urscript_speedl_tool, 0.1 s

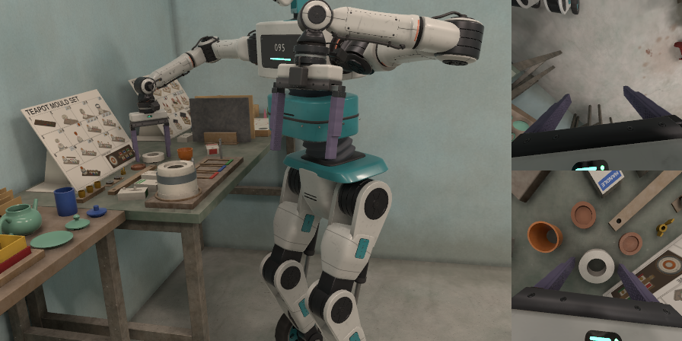R -408 475 1847, 0 100 0, -92 0 -40, 104. L 78 263 1013, -14 98 -16, 74 0 -67, 128. Base. Camera 496, -2 29 96, 100 6 0

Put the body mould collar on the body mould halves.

speedl(in_tool([0.000, 0.000, 0.000, 0.00, 0.00, 0.00]), a=5) # right
rq_move(127) # right
speedl(in_tool([0.000, 0.000, 0.000, 0.00, 0.00, 0.00]), a=5) # left
rq_move(0) # left
set_base([0.000, 0.000, 0.00])
